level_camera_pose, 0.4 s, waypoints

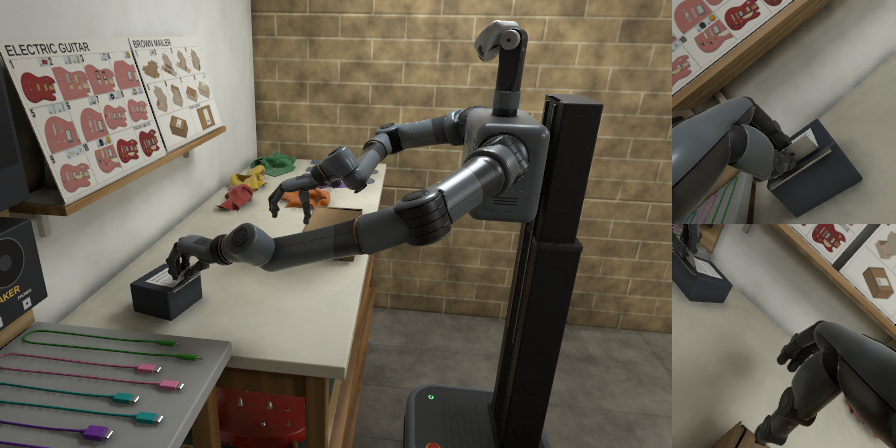R -136 496 1330, -29 96 -1, -96 -29 -2, 74, tips 16 -14 120, 26 77 125, 6 77 126, -15 75 121. L -337 522 1019, -48 85 21, 79 52 -33, 0, tips 17 -39 124, 24 -51 124, 6 -51 125, -13 -49 120. Base. Camera 1465, 1 37 93, 100 -2 0
R466624582471596499404471498074t500500500i500500500m500500500r500500500 L416630505452585521579552467000t500500500i500500500m500500500r500500500 B500500500

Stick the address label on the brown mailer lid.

R477611601479598497404479483083t501510503i502520500m500519499r498522500 L413618506449583521577555468000t502486495i499507497m500504498r500501500
